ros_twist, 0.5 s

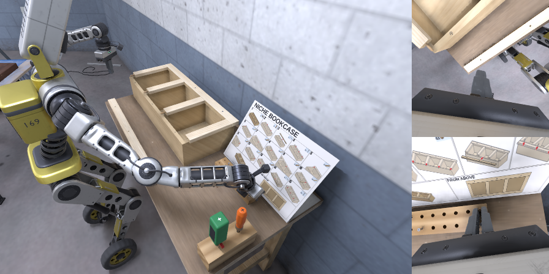R 507 -634 47, 50 0 -87, 0 -100 0, 7. L 330 298 252, -1 0 -100, -82 -57 1, 0. Base. Camera 25 -939 810, 46 59 -66, 79 -61 1

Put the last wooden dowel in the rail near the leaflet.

right_twist: {linear: {x: 0.000, y: 0.000, z: 0.028}, angular: {x: 0.00, y: 0.00, z: 0.00}}
right_gripper: {position: 0.000}
left_twist: {linear: {x: 0.000, y: 0.000, z: 0.000}, angular: {x: 0.00, y: 0.00, z: 0.00}}
left_gripper: {position: 0.000}
cmd_vel: {linear: {x: 0.000, y: 0.000}, angular: {z: 0.000}}
